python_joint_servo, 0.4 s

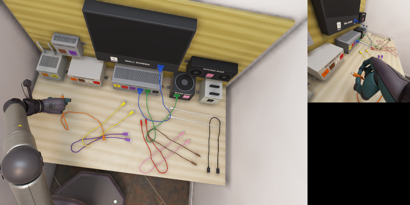R joints -7 41 29 92 -71 71 163, 602 124 152, 45 3 -89, 7 -100 0, 0, tips 18 36 106, 20 56 108, 6 45 62, -10 43 55, -22 42 50. Torso joints 620. Base. Camera 310 -265 1158, 33 -6 -94, 12 -99 11
arm.servo_j([-0.131, 0.711, 0.509, 1.608, -1.231, 1.232, 2.850])
arm.gripper.move(0.000)
arm.move_thumb(0.018, 0.036, 0.106)
arm.move_index(0.020, 0.056, 0.108)
arm.move_middle(0.006, 0.045, 0.062)
arm.move_ring(-0.010, 0.043, 0.055)
arm.move_little(-0.022, 0.042, 0.050)
torso.move(0.620)
base.move(0.000, 0.000, 0.000)

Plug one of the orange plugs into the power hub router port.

arm.servo_j([-0.176, 0.969, 0.474, 1.347, -1.221, 1.288, 2.808])
arm.move_thumb(0.019, 0.044, 0.103)
arm.move_index(0.021, 0.048, 0.103)
torso.move(0.621)
